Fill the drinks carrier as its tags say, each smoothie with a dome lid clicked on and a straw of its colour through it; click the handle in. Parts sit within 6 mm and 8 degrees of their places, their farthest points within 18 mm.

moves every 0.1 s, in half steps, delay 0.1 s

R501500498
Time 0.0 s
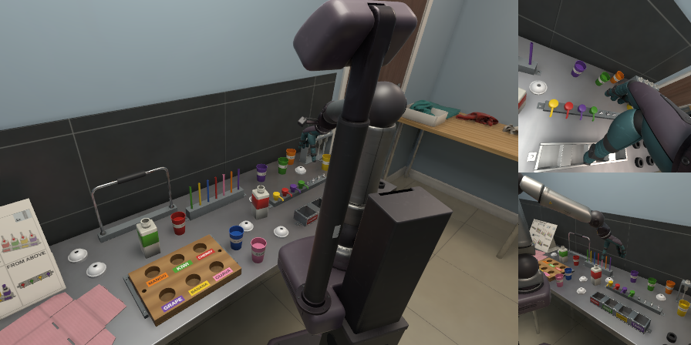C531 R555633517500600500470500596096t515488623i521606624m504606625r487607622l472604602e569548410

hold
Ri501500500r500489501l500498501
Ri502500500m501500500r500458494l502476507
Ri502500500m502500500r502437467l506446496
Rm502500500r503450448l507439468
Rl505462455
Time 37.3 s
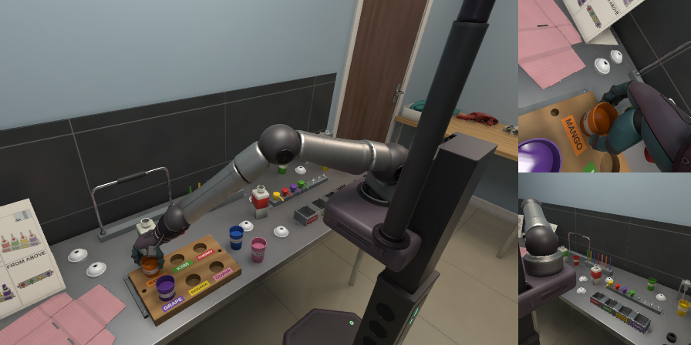C531 R423686417501600503403500525060t515508625i524583626m506583625r490541559l478541553e518575415

R511420511t500499500i499503500r500500504l501497504
R519418517r500501503l501498503
R526420525r500500502l501499503
R534430534r500500502
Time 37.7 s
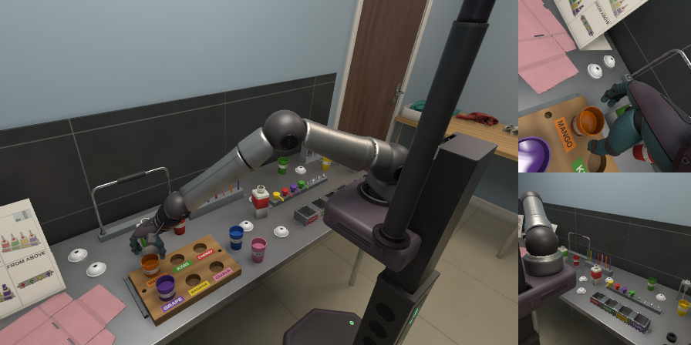C531 R425674419500600503403500526069t515505624i524589626m506588625r490541564l479539558e521564418

R541438545500502500500
R551448555500504500500l500500501
R557456564500506500500r500499501
R568466572500510500500
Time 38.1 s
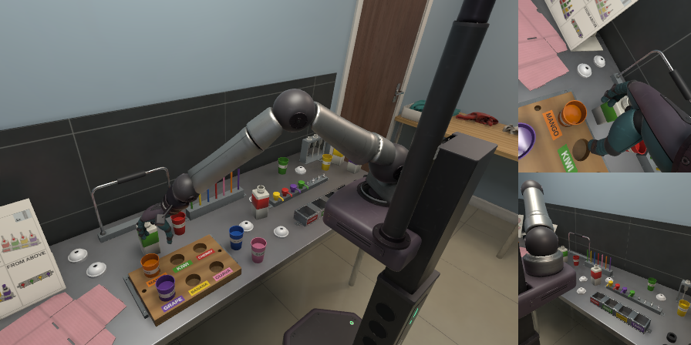C531 R431664426500600503404499527069t515505624i524589626m506588625r490541565l479539559e526553421

R573476582500514500500
R585484593500520500500
R591492601500526500500
R597496607498530499500
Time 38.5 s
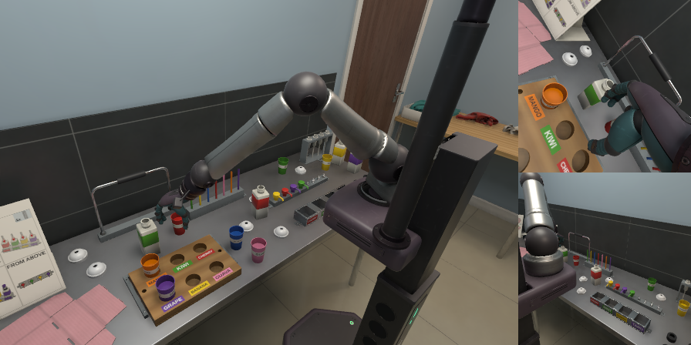C531 R443661440500600503406499534069t515505624i524589626m506588625r490540566l479539560e532545421

R597500613500532500500
R598500616500532500500
R598500616500534500500
R596500614500534500500
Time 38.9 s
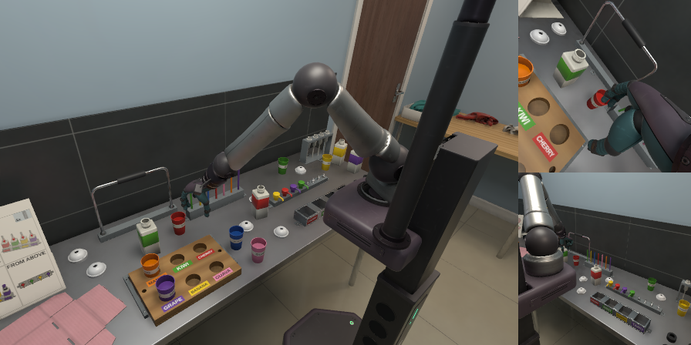C531 R459661458501600502414499551069t515505624i524589626m506588625r490540566l479539560e535541421

R595500616500534500500
R594500618500532500500
R592500619500532500500
R591500621500532500500
